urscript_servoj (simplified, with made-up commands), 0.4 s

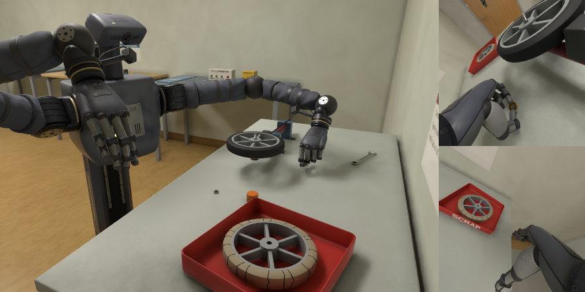R joints 126 51 -96 106 87 -84 56, 530 -209 222, 0 0 -100, 100 0 0, 96, tips 15 -12 123, 21 106 124, 4 106 125, -13 107 122, -28 104 102. L joints 103 64 -110 65 139 -77 -83, 554 423 13, 1 -5 -100, -26 96 -5, 7, tips 18 -31 106, 18 -61 108, 6 -44 64, -10 -41 58, -22 -41 52. Torso joints 500. Base. Camera 1069 -427 434, -70 62 -35, 66 75 0
right: servoj([2.1943, 0.8861, -1.6694, 1.8550, 1.5247, -1.4633, 0.9721])
right: rq_move(0)
right: set_thumb([0.015, -0.012, 0.123])
right: set_index([0.021, 0.106, 0.124])
right: set_middle([0.004, 0.106, 0.125])
right: set_ring([-0.013, 0.107, 0.122])
right: set_little([-0.028, 0.104, 0.102])
left: servoj([1.7904, 1.1146, -1.9222, 1.1258, 2.4183, -1.3385, -1.4415])
left: rq_move(237)
left: set_thumb([0.018, -0.031, 0.106])
left: set_index([0.018, -0.061, 0.108])
left: set_middle([0.006, -0.044, 0.064])
left: set_ring([-0.010, -0.041, 0.058])
left: set_little([-0.022, -0.041, 0.052])
set_torso([0.500])
set_base([0.000, 0.000, 0.0000])

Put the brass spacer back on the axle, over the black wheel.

right: servoj([2.1959, 0.8855, -1.6688, 1.8537, 1.5259, -1.4648, 0.9711])
left: servoj([1.9591, 1.0835, -1.9231, 1.1094, 2.4188, -1.5071, -1.3805])
left: rq_move(249)
left: set_thumb([0.018, -0.033, 0.105])
left: set_index([0.019, -0.057, 0.106])
left: set_middle([0.006, -0.045, 0.064])
left: set_little([-0.021, -0.041, 0.052])
set_torso([0.499])
set_base([0.000, 0.000, 0.0003])
